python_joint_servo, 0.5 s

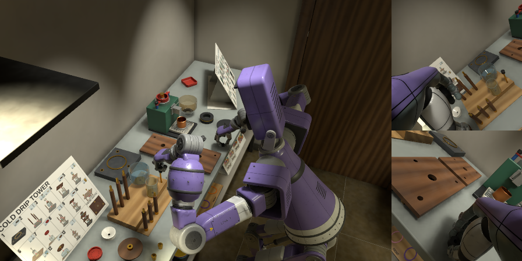R joints 126 96 -125 121 56 -30 25, 405 -364 27, 0 0 -100, 96 26 0, 14, tips 15 30 124, 24 58 126, 6 60 125, -10 40 61. L joints 108 60 -24 125 85 -115 44, 419 250 384, 0 0 -100, -99 15 0, 43, tips 15 -18 124, 24 -75 126, 6 -76 125, -10 -40 66. Torso joints 367. Base. Camera -20 1029 1313, 30 -71 -64, -92 -40 1
right.servo_j([2.200, 1.677, -2.185, 2.111, 0.983, -0.520, 0.444])
right.gripper.move(0.014)
right.move_thumb(0.015, 0.030, 0.124)
right.move_index(0.024, 0.058, 0.126)
right.move_middle(0.006, 0.060, 0.125)
right.move_ring(-0.010, 0.040, 0.061)
left.servo_j([1.888, 1.041, -0.427, 2.179, 1.482, -2.002, 0.772])
left.gripper.move(0.043)
left.move_thumb(0.015, -0.018, 0.124)
left.move_index(0.024, -0.075, 0.126)
left.move_middle(0.006, -0.076, 0.125)
left.move_ring(-0.010, -0.040, 0.066)
torso.move(0.367)
base.move(0.000, 0.000, 0.000)

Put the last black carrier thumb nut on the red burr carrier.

right.servo_j([2.259, 1.749, -1.890, 2.181, 1.337, -0.806, 0.184])
right.gripper.move(0.000)
right.move_thumb(0.017, 0.049, 0.119)
right.move_index(0.022, 0.048, 0.122)
right.move_middle(0.006, 0.053, 0.122)
right.move_ring(-0.010, 0.042, 0.057)
left.gripper.move(0.042)
left.move_thumb(0.015, -0.019, 0.124)
